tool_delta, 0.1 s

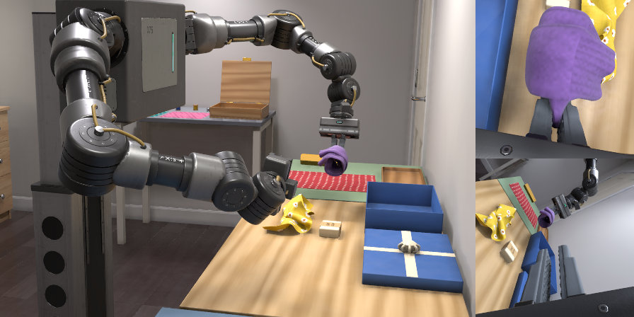R 100 306 1334, 28 0 96, 20 -98 -6, 11. L 285 375 1814, -13 90 -42, -96 -1 28, 7. Base. Camera 523, 0 20 98, 100 -1 0

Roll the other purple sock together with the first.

R500500502502500495505 L457495508500502500497 B500500500
